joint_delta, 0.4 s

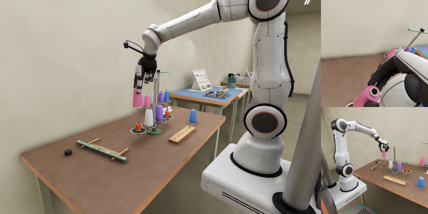R joints -11 2 104 -45 55 55, 653 52 312, 11 14 -98, 77 -64 -1, 35, tips 21 36 177, 34 93 178, 9 93 177, -15 61 79, -31 59 72. Torso joints 438. Base. Camera -11 640 458, 62 -74 -27, -76 -65 3

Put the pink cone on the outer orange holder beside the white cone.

R502503509491482520485t502515497i499490497m501495498r500500500l501500500 B500500500
